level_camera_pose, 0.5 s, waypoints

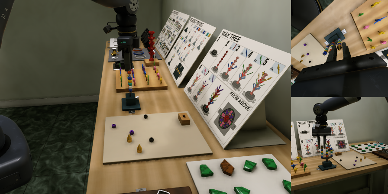R -67 274 849, 0 100 0, 16 0 99, 20. Base. Camera 420, 0 43 90, 100 1 0
R483568462500600500516500599020 B500500500

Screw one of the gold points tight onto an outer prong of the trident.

R483569462500600500440501580020
